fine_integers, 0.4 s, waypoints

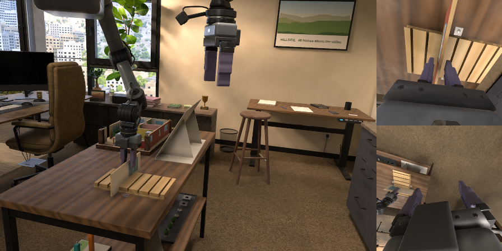R 367 -388 480, 0 0 -100, 0 -100 0, 94. L 175 73 85, 0 0 -100, 89 -46 0, 28. Base. Camera 143 -1060 544, 23 94 -25, 97 -22 5
36673,-38818,48021,31411,-2,2,9400,17509,7331,8462,-26807,-16310,36,2816,0,0,0

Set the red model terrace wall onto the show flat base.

36671,-38803,48001,31415,-2,1,9400,17497,7348,8453,-26897,-16206,-99,16,9,12,0
